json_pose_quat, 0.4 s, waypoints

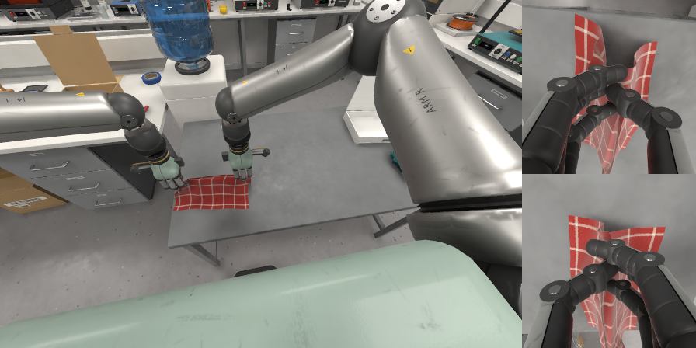R 505 -12 886, 1 -1 -100, -100 0 -1, 0, tips 0 0 140, 23 -12 140, 0 10 148, -23 -6 143. L 506 222 887, 1 -1 -100, 100 -1 1, 0, tips 0 7 143, 23 8 141, 0 -10 147, -23 4 144. Base. Head -10 55. Camera 127 -11 1428, 56 -10 -82, -17 -98 0
{"right": {"position": [0.505, -0.012, 0.886], "rotation": [0.001, 0.706, -0.708, 0.005], "gripper": 0.000, "thumb": [0.000, 0.000, 0.140], "index": [0.023, -0.012, 0.140], "middle": [0.000, 0.010, 0.148], "ring": [-0.023, -0.006, 0.143]}, "left": {"position": [0.506, 0.222, 0.887], "rotation": [0.005, 0.711, 0.703, 0.000], "gripper": 0.000, "thumb": [0.000, 0.007, 0.143], "index": [0.023, 0.008, 0.141], "middle": [0.000, -0.010, 0.147], "ring": [-0.023, 0.004, 0.144]}, "base": [0.000, 0.000, 0.000], "head": [-0.174, 0.960]}

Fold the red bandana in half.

{"right": {"position": [0.514, -0.018, 0.946], "rotation": [-0.007, 0.702, -0.712, 0.016], "thumb": [0.000, 0.012, 0.132], "middle": [0.000, -0.008, 0.140], "ring": [-0.023, -0.010, 0.141]}, "left": {"position": [0.514, 0.218, 0.947], "rotation": [0.013, 0.711, 0.703, 0.012], "thumb": [0.000, -0.013, 0.132], "index": [0.023, 0.008, 0.140], "middle": [0.000, 0.006, 0.140], "ring": [-0.023, 0.012, 0.140]}}
